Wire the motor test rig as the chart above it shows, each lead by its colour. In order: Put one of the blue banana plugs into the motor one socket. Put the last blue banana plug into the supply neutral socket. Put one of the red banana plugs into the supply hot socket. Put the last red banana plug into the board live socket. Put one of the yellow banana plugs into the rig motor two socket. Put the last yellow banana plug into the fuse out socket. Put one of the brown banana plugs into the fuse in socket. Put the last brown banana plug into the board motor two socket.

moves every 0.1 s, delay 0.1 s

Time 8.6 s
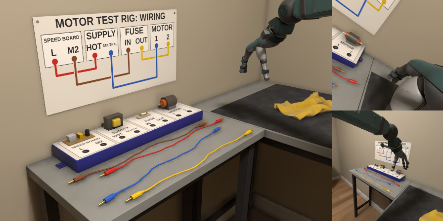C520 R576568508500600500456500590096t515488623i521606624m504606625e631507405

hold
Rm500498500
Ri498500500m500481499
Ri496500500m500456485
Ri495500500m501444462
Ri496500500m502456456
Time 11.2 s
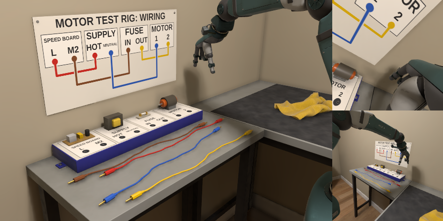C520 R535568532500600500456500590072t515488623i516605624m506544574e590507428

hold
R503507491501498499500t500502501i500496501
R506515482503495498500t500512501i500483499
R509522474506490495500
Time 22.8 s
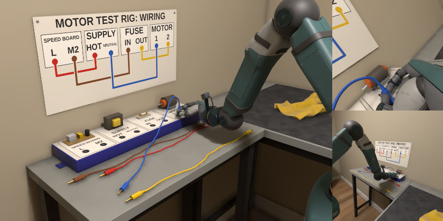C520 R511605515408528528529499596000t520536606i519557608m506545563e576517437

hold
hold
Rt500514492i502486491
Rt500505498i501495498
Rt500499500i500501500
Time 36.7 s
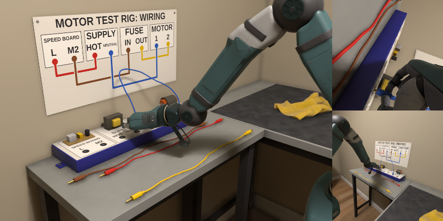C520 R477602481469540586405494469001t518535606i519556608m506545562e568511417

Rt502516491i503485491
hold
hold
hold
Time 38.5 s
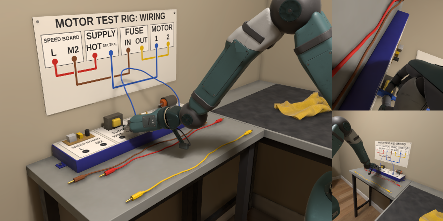C520 R477604481469541586405493469000t516536606i518556608m506545562e567512418

R500502500
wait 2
Rt502511495i502490494
Rt499500500i500499500
Rt500498500i500502500
Rt500495501i499504500
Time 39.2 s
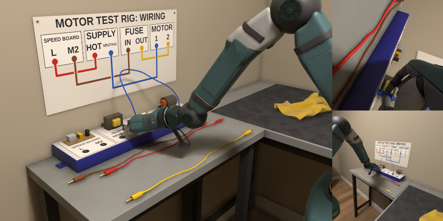C520 R477605480469541586405494469002t516534607i518557609m506545562e567512418

Rt501492499i499509499m500499503
Rt501492500i499509499m500499507
Rt501498500i500505500m500498507
Ri500501500m500499507
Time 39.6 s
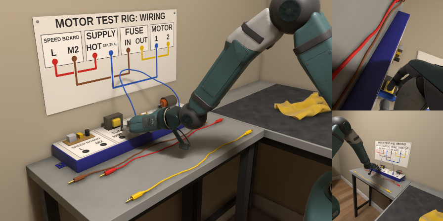C520 R477605481469541586405494469012t517527607i518566608m506543569e567512418

R501499499m500500505
R502498496m500501504
R503495492500499500500
R504492488500498500500
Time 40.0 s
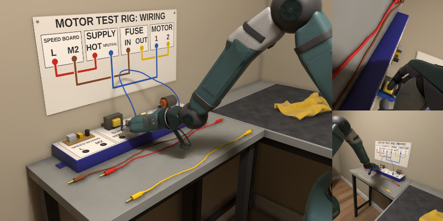C520 R477604479468541586405494468011t517529607i518565608m506543573e568511417

R504491487498499503500m500500501
R503493488494501509500
R501493489490503513500
R500491488485504514500
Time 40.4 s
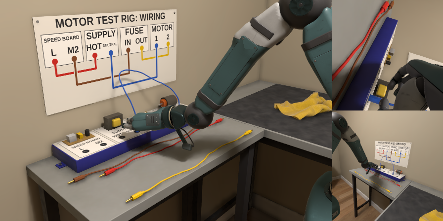C520 R479601473465544583406480471011t517529607i518565608m506543574e570509414

R500488487481504513500
R500487488478505511500
R500485489477505509500
R499484490477505507500
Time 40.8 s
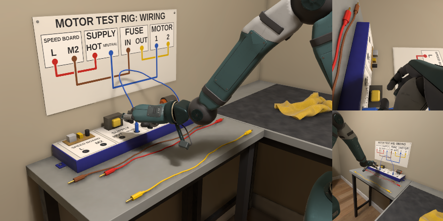C520 R478595468461562568410458487011t517529607i518565608m506543574e576506410

R499484489478505507500
R498484488478506508500
R498485486478506510500
R497486484479505512500
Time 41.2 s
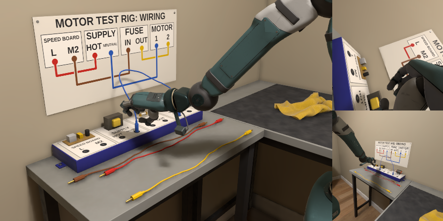C520 R478589462457576548416446511011t517529607i518565608m506543574e582503406

R496490482479505512500
R495493481478504511500
R494496481478504509500
R494500481477504507500
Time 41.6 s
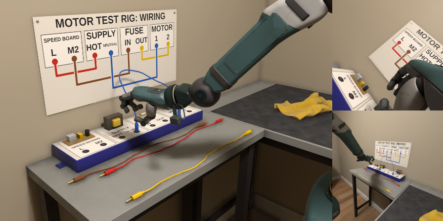C520 R475586453447581526427441535011t517529607i518565608m506543574e585502404

R494504481476505505500
R494507482476505503500
R494511483477506501500
R494514485477507499500
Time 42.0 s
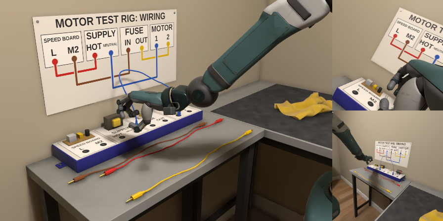C520 R472590443444583498434457562011t517529607i518565608m506543574e584502403

R494517488477507496500
R495521490478508494500
R494526491479509492500
R493530493481508490500
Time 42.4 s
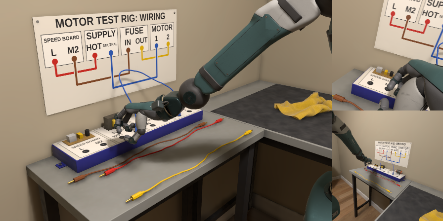C520 R470598439449584479440483578011t517529607i518565608m506543574e579504405

R494532495486506490500
R494531496493503494500
R496522497497500498500
R498510498
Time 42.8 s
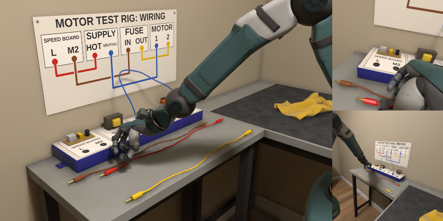C520 R468611436457585470444500583011t517529607i518565608m506543574e570508407

R500501500500500500500
hold
hold
R500500500
R499501499
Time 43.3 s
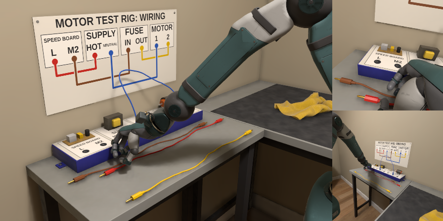C520 R468611436456585470444500583011t517529607i518565608m506543574e570508407

R494508495500498500500
R489515491500497500500
R489519491500497499500
R492517493
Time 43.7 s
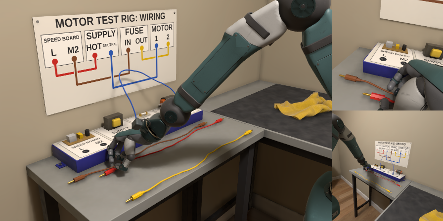C520 R464618433458585469441500581011t517529607i518565608m506543574e564511408

R496512496
R499508498
R500506499500500500500
hold
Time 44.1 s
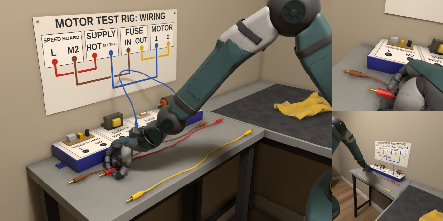C520 R463619433458585469440500580010t518529606i518565607m506543574e562512408

Rt500505500i500496501
hold
hold
Ri500495500
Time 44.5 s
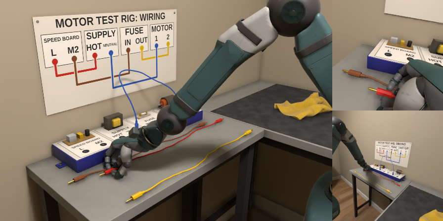C520 R463619433457585469441499580005t519533606i518563607m506543574e562512408

hold
Rt499498500i500500501
Rt500502498i501496498m500500499
Rt500507496i501492496m500500497
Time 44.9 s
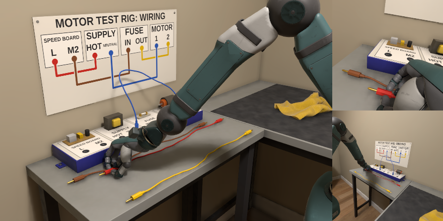C520 R463619433457585469440499580004t518533606i518561607m506543574e562512408

Rt501510495i502489495
Rt500509496m500500497
Rt500509497m500500497
Rt500509496i501491497m500500497
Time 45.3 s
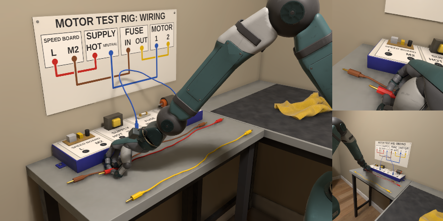C520 R463620433458585469440500580000t519536604i519558605m507543570e562513408

Rt500509496m500500497
Rm500500497
Rt501510495i502490496m500500497
R500501499
R500495499500500500500m500500497
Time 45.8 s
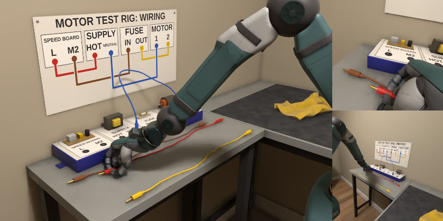C520 R463620433458585469440500580000t519536605i519558606m507544566e562512408

R501486498502499502500
R503477497504497504500t500509496i501491496m500501498
R504475497509494507500t499505498i500494498
R504478497514492510500t499504498i500495498m500501499
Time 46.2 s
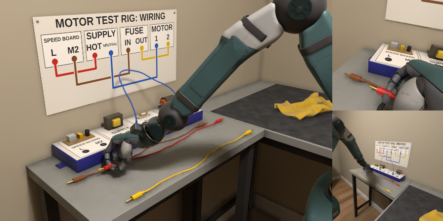C520 R464612432455585472438493578000t519536606i519557607m507544563e567509406

R503480498518490511500t500504498m500501499
R503480498521490511500t500505497
R503480499522490510500
R502480501523491508500t501507497i501494497
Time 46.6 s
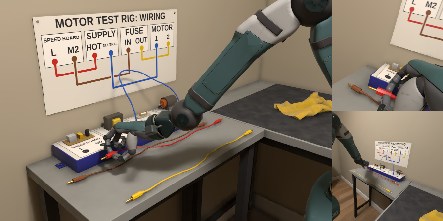C520 R465604432445583488431463562001t518535606i518558607m507545562e572506405

R502480504524492506500t501505498i501495498
R503480506524493504500
R503480508525494503500
R504482511526496501500
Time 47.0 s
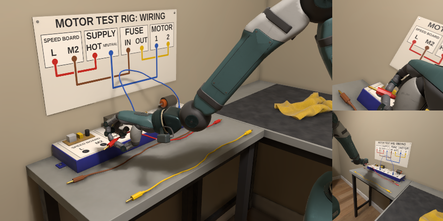C520 R466594435438578511429439536001t518535606i519558608m507545562e575505404

R504484515526497499500
R503486517525498497500t500505498
R503489519525498495500
R504492521525499493500
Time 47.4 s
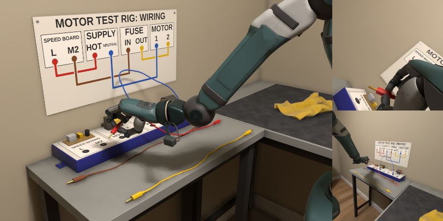C520 R468587443440569540426433503001t518535606i519557608m507545562e578504404

R504495523525499491500
R503497523524499490500
R503499524523499489500
R503502525523499487500
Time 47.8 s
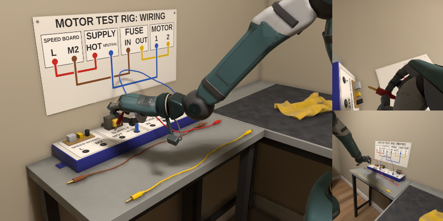C520 R469585454449558563417448480001t518535606i519557608m507545562e578504405

R502506524522499485500
R500509523521498484500
R498512521520497484500
R495515518519496484500
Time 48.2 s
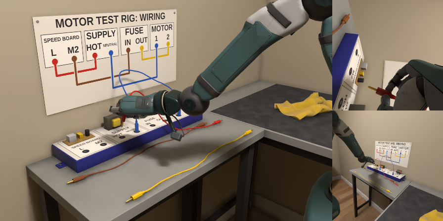C520 R470588464458546578409477465001t518535606i519557608m507545562e575506408

R492518516515497487500
R490521514508498493500
R491517510503500497500
R495508504501500499500
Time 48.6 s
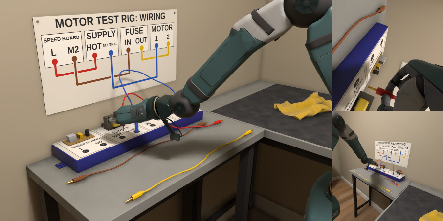C520 R466596471461539583409495460001t518535606i519557608m507545562e568510413

hold
hold
R500500500
hold
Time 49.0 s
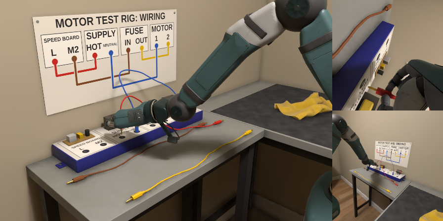C520 R466596471461539583409495460001t518535606i519557608m507545562e567510413

R500501500498501500500
R501504499496501501500
R501506499495502501500
R501506500
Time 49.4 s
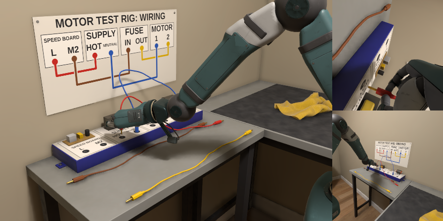C520 R466598470462542582408493461001t518535606i519557608m507545562e567511413

R500505500
R500505500
R500504500
hold
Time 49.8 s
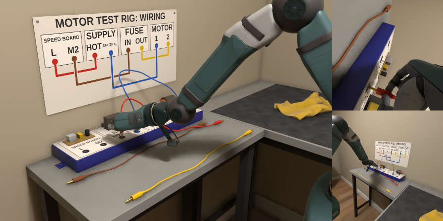C520 R466600470462543582408492462001t518535606i519557608m507545562e566511414

R500501500
hold
hold
Rt500506497i501494497
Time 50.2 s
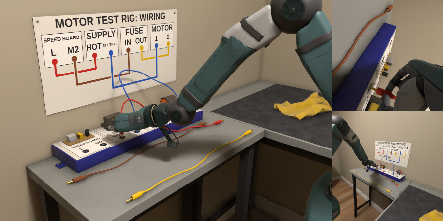C520 R466600470462543582408492462001t518535606i519557608m507545562e566512414

R500502500
R500504500t500507497i501493497
R500505500t501507497
R500505499500500500500t501508497i501492496
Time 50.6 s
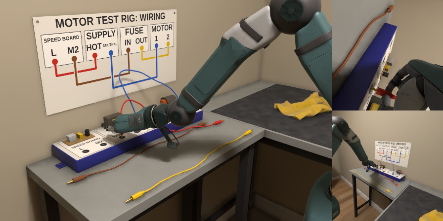C520 R466601470462543582408492462001t517536606i518557608m507545562e565512414

R500505500t502509496i502491495
Rt502511494i502490494
Rt502512493i502489493
Rt502514492i503487492
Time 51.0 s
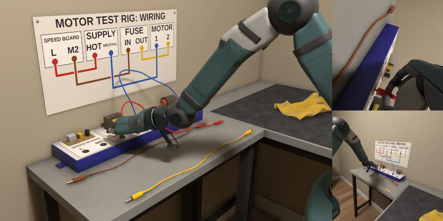C520 R466602470462543582408492462000t518536606i519557607m507545562e564512414

Rt502515492i503486492
hold
hold
R500502500t503518489i504484489
R501503500t503519489i504483489
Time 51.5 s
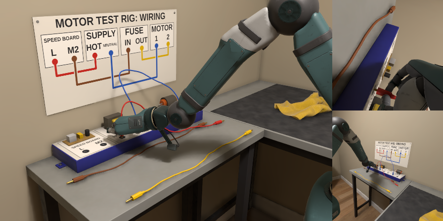C520 R466602470462543582408492462000t518536606i519557607m507545562e564513414

R501505500t503519488
R501507499
R501509499
R501511499
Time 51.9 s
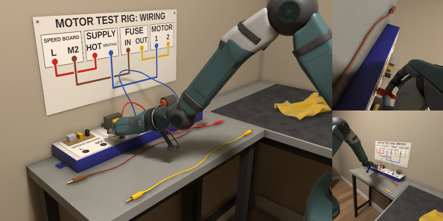C520 R466604470462543582408491462000t517536606i518557607m507545562e564513415

R501510500
hold
R500508500
R499507500
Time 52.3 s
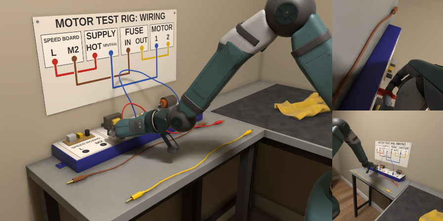C520 R466604470462543582408491462000t516536606i518557608m507545562e563513415

R499505500
R500503500
R500502500
hold
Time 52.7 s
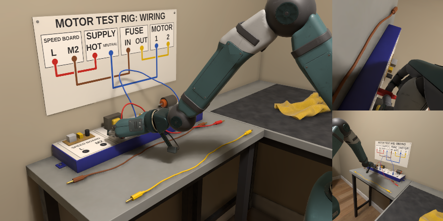C520 R466604470462543582408492462000t517536606i518557608m507545562e563513415

hold
R500502500t502510495i502490495
R500501500t499500500i500499500
Rt500498500i500502500
R501501500t500496501i500504500
R502499498t500493501i499508500m500499503
R503496495500499500500t501492501i499508499m500499506
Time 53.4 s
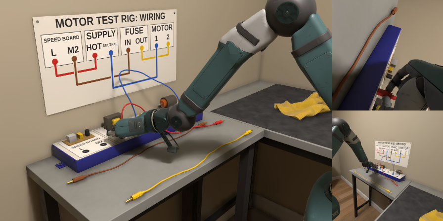C520 R466604470462543582408492462004t517533607i518560608m507545562e564513414

R505493490t501497499i499505500
R506491488500499501500m500500506
R506491489496501506500t500501499m500500506
R505493491491503511500
